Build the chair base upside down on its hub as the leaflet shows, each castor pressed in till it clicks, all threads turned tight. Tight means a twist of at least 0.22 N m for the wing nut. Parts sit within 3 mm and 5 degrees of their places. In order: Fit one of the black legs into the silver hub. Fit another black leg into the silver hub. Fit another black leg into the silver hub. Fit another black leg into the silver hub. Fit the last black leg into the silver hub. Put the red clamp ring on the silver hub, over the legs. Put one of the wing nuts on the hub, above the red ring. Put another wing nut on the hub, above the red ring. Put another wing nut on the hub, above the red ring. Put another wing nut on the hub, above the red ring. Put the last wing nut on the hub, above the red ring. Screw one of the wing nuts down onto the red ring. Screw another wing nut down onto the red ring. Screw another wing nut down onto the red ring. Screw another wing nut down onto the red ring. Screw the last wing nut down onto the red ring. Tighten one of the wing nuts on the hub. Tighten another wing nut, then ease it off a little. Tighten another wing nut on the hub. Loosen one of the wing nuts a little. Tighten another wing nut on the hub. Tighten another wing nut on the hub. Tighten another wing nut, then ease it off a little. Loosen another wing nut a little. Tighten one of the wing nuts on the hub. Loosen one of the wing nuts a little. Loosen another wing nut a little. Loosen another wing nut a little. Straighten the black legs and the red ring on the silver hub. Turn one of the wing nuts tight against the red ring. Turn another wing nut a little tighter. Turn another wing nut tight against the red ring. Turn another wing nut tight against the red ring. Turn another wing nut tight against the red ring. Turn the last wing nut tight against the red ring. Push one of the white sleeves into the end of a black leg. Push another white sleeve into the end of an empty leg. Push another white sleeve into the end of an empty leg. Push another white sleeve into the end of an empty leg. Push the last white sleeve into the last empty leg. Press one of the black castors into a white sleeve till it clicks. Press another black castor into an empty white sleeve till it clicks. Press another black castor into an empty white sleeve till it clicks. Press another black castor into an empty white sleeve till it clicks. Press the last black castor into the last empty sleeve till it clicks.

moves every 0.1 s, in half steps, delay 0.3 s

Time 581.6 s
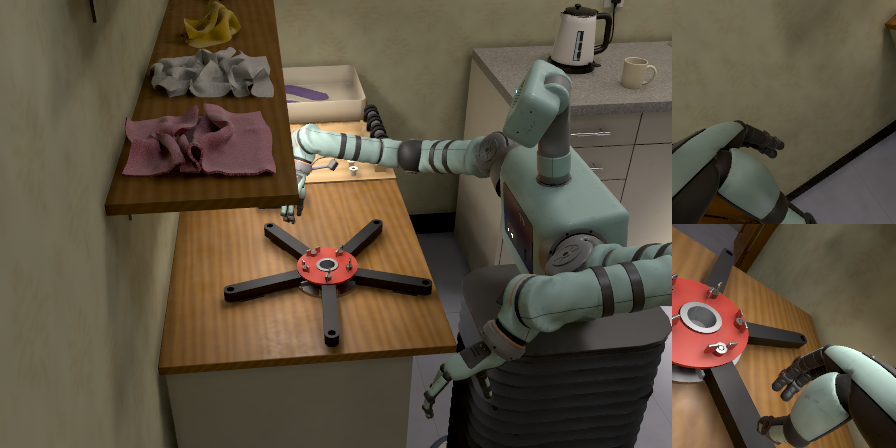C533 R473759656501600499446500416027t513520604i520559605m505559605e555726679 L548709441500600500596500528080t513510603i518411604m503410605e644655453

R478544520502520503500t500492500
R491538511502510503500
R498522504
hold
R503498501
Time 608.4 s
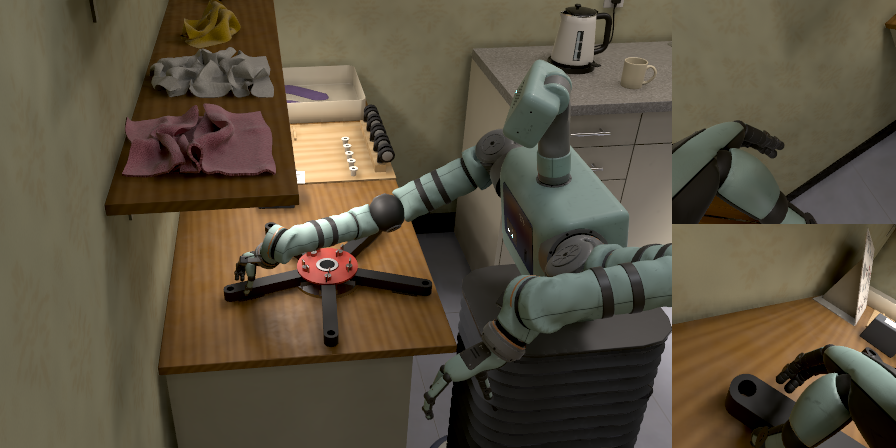C533 R445776603468594488464500593048t513509604i520570605m505570605e534736622 L548709441500600500596500528080t513510603i518411604m503410605e644655453

R497500517
R495498518
R497498517
R499496513
R500496510
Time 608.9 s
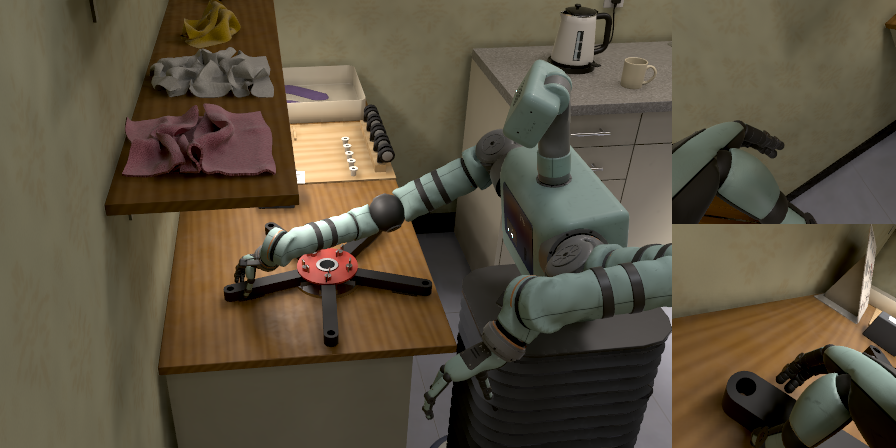C533 R444779605468594488464500593048t513509604i520570605m505570605e534736623 L548709441500600500596500528080t513510603i518411604m503410605e644655453

Rt500505501
R500498507t500506501
Rt500508501
Rt500509500
R504498499t500509500
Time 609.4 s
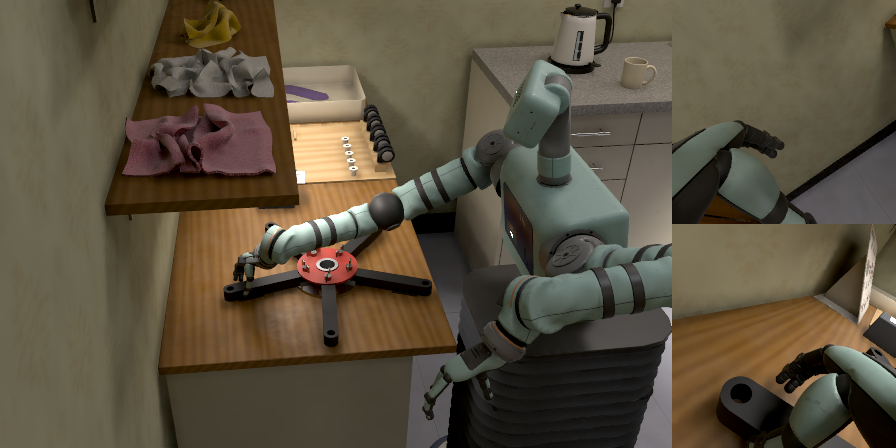C533 R443778606468594487464500593053t513504604i520570605m505570605e534735624 L548709441500600500596500529080t513510603i518411604m503410605e644655453

R505498494t500510500
R504498495
Rt500507499
hold
hold
